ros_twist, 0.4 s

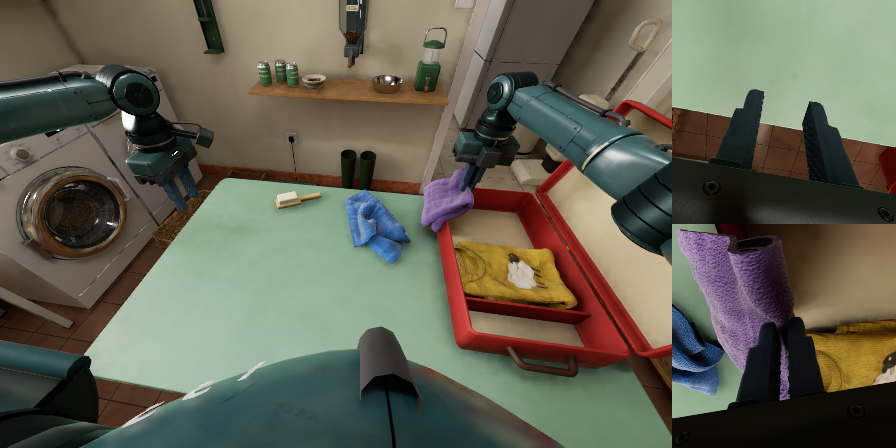R 635 -225 140, 0 1 -100, 0 -100 -1, 8. L 463 380 167, -1 0 -100, -100 1 1, 31. Base. Head 9 46. Camera 109 12 508, 69 10 -72, 15 -99 0

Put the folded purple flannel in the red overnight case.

right_twist: {linear: {x: 0.000, y: -0.022, z: -0.019}, angular: {x: -0.02, y: 0.00, z: 0.00}}
right_gripper: {position: 0.004}
left_twist: {linear: {x: 0.000, y: 0.000, z: 0.000}, angular: {x: 0.00, y: 0.00, z: 0.00}}
left_gripper: {position: 0.031}
cmd_vel: {linear: {x: 0.000, y: 0.000}, angular: {z: 0.000}}
head: {pan: 0.00, tilt: 0.00}
